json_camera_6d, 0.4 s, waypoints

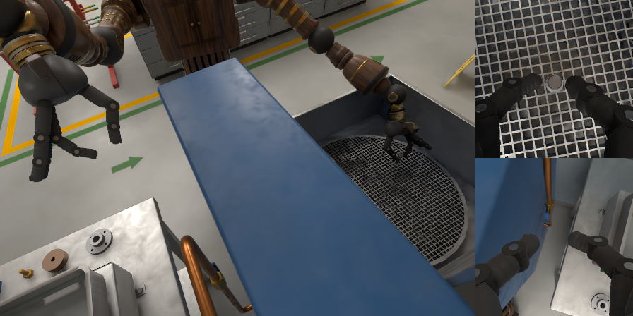R -229 -25 436, 50 82 29, -71 58 -40, 26, tips 0 -23 145, 23 98 133, 0 21 146, -23 98 133. L 631 -13 1009, 25 93 27, -97 26 2, 22, tips 0 20 145, 23 -100 132, 0 -19 147, -23 -100 132. Camera 919, -14 -62 -78
{"right": {"position": [-0.229, -0.025, 0.436], "rotation": [0.499, 0.007, -0.866, -0.711, 0.576, -0.404], "gripper": 0.026, "thumb": [0.000, -0.023, 0.145], "index": [0.023, 0.098, 0.133], "middle": [0.000, 0.021, 0.146], "ring": [-0.023, 0.098, 0.133]}, "left": {"position": [0.631, -0.013, 1.009], "rotation": [0.047, 0.271, -0.961, -0.967, 0.255, 0.025], "gripper": 0.022, "thumb": [0.000, 0.020, 0.145], "index": [0.023, -0.100, 0.132], "middle": [0.000, -0.019, 0.147], "ring": [-0.023, -0.100, 0.132]}}

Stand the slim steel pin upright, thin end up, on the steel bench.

{"right": {"position": [-0.229, -0.025, 0.436], "rotation": [0.499, 0.007, -0.866, -0.711, 0.576, -0.404], "gripper": 0.026, "thumb": [0.000, -0.023, 0.145], "index": [0.023, 0.102, 0.129], "middle": [0.000, 0.021, 0.146], "ring": [-0.023, 0.102, 0.129]}, "left": {"position": [0.632, -0.012, 1.009], "rotation": [0.047, 0.271, -0.961, -0.967, 0.255, 0.025], "gripper": 0.006, "thumb": [0.000, 0.013, 0.145], "index": [0.023, -0.103, 0.129], "middle": [0.000, -0.009, 0.147], "ring": [-0.023, -0.103, 0.129]}}
